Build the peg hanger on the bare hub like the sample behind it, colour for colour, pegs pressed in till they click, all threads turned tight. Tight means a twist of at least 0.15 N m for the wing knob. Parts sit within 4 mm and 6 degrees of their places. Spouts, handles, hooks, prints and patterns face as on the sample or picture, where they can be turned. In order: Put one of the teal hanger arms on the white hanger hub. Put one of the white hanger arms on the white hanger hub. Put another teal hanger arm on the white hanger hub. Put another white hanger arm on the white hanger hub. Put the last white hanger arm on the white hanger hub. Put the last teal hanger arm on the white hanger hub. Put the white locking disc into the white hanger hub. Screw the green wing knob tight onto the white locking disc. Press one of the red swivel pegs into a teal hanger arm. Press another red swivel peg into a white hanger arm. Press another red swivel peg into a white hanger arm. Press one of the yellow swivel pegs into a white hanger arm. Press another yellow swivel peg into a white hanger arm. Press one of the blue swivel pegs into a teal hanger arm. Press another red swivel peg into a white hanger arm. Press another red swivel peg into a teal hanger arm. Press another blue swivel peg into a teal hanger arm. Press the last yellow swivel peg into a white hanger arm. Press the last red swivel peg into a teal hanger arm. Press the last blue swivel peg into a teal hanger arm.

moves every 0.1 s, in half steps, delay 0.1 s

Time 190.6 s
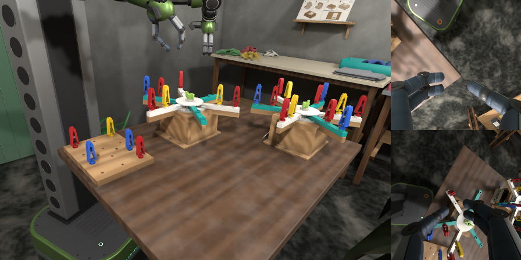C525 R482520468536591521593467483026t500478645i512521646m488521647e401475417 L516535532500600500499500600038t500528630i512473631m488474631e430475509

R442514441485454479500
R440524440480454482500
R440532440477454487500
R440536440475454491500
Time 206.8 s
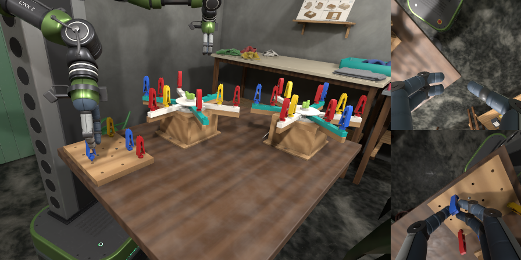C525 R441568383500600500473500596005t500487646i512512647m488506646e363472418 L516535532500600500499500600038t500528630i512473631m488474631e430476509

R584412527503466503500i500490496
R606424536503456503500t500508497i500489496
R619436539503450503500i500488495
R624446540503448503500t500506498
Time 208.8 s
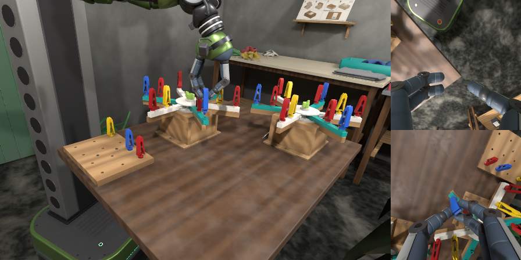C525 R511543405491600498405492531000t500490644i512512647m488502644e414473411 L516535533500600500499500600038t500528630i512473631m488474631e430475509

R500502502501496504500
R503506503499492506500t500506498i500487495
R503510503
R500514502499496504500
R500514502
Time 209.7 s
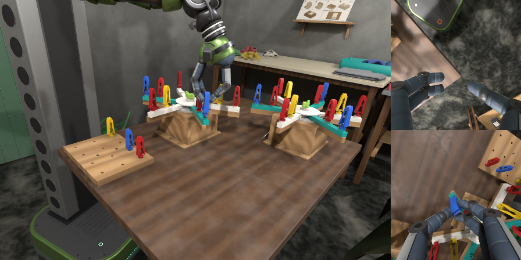C525 R512546406488599497405489528000t500490645i512512647m488502644e417472412 L516535533500600500499500600038t500528630i512473631m488474631e430475509

hold
R498506498t500516492i500480490m500492495
R498508498t500528482i500470483m500482489
R498512498t500534477i500465478m500478486
R496516499t500532478i500464478m500481488
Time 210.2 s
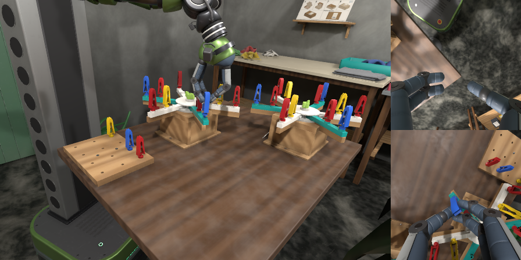C525 R512546406488599497405489528000t500491643i512512647m488498641e417472412 L516535533500600500499500600038t500528630i512473631m488474631e430475509

R496520499t500530479i500463477
R494524499t500530480m500484489
R494526499
R492528500
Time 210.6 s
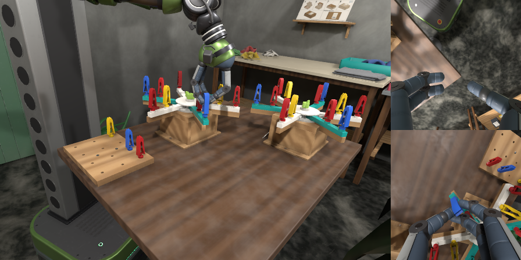C525 R512547405488599497405489528000t500493642i512513647m488495640e418472412 L515535533500600500499500600038t500528630i512473631m488474631e430475509

Rt500532477i500466481
hold
hold
hold
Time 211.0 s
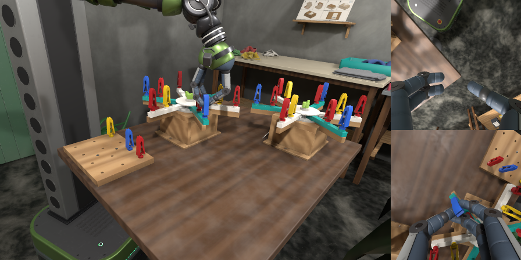C525 R512549405488599497405489528000t500494641i512514647m488495640e418472412 L515535533500600500499500600038t500528630i512473631m488474631e430475509

hold
R492510500t500516491i500480492m500492495
R490504500t500499500i500499500m500500501
R490502500t500498500i500501500m500501500
Rt500498500i500502500m500502500
Rt500498500i500503500m500504500
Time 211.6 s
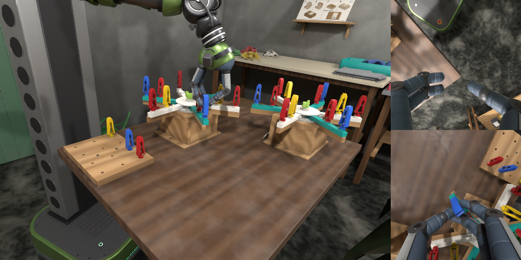C525 R512549405487599497405489528000t500492642i512515647m488496641e418472412 L516535533500600500499500600038t500528630i512473631m488474631e430476509

R496496499t500492502i500507500m500515503
R498478500t500491503i500507499m500519505
R496456501t500491503i500503499m500518505
R480432504500508498500t500494502m500512504
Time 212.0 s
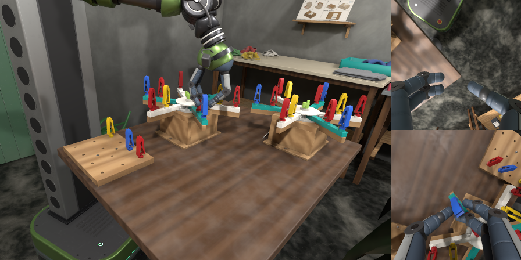C525 R511549405487599497405489528012t500485643i512521647m488507643e417472412 L516535533500600500499500600038t500528630i512473631m488474631e430476509

R457420510502516498500t500496501i500499500m500507502
R425432514502530498500t500497501m500504501
R400454520501540496500m500503500
R382478524501546496500
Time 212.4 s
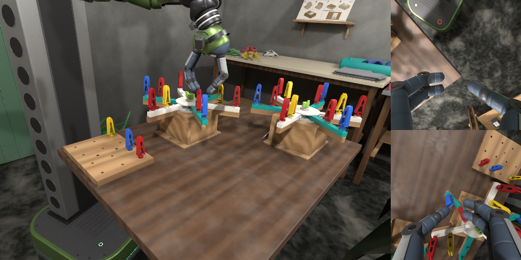C525 R507538407489599498407490534024t500479645i512522647m488519646e410474412 L516535533500600500499500600038t500528630i512473631m488474631e430475509

R377490527501550494500m500501500
R375496528499552494500
R375500528499552494500
R375502526499552494500
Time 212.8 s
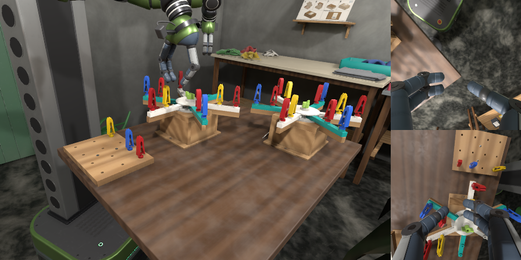C525 R488535411492600501418493557026t500478646i512521647m488521646e393476412 L515535533500600500499500600038t500528630i512473631m488474631e430475509

R375504526499552494500
R375510526499552494500
R375518528497552495500
R375534528497552495500
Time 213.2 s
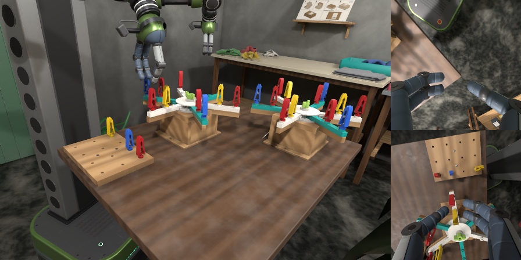C525 R469536415496600502437496577026t500478646i512521647m488521646e376475408 L516535532500600500499500600038t500528630i512473631m488474631e430476509

R377550527497552497500
R386574523497548497500
R402596520497542497500
R425616514498530498500
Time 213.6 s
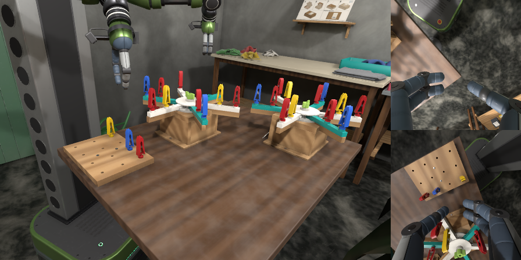C525 R451543419499600501460498592026t500478646i512521647m488521646e366472401 L515535532500600500499500600038t500528630i512473631m488474631e430476509

R449624509500520498500
R470618505
R486602503
R494582501
